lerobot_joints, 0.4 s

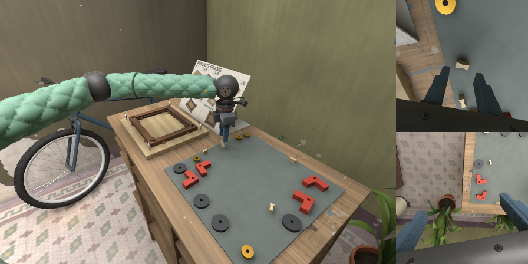R joints 126 60 -92 98 -67 116 -137, 678 -419 483, 0 0 -100, 0 100 0, 110. L joints 88 26 -88 88 -92 91 22, 852 18 71, 0 0 -100, -64 -77 0, 38. Torso joints 603. Base. Camera 284 -330 519, 64 55 -54, 64 -77 -3
{"right_j1.pos": 125.6, "right_j2.pos": 60.1, "right_j3.pos": -91.6, "right_j4.pos": 98.0, "right_j5.pos": -67.2, "right_j6.pos": 115.6, "right_j7.pos": -137.1, "right_grip.pos": 100, "left_j1.pos": 88.0, "left_j2.pos": 25.7, "left_j3.pos": -87.7, "left_j4.pos": 87.6, "left_j5.pos": -92.3, "left_j6.pos": 91.0, "left_j7.pos": 22.1, "left_grip.pos": 34, "t1.pos": 603.0, "forward.pos": 0.0, "left.pos": 0.0, "turn_left.pos": 0.0}

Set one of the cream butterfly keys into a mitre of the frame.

{"right_j1.pos": 125.6, "right_j2.pos": 60.1, "right_j3.pos": -91.7, "right_j4.pos": 98.0, "right_j5.pos": -67.2, "right_j6.pos": 115.6, "right_j7.pos": -137.1, "right_grip.pos": 100, "left_j1.pos": 87.0, "left_j2.pos": 25.6, "left_j3.pos": -88.2, "left_j4.pos": 87.5, "left_j5.pos": -93.1, "left_j6.pos": 90.1, "left_j7.pos": 21.8, "left_grip.pos": 34, "t1.pos": 603.0, "forward.pos": 0.0, "left.pos": 0.0, "turn_left.pos": 0.0}
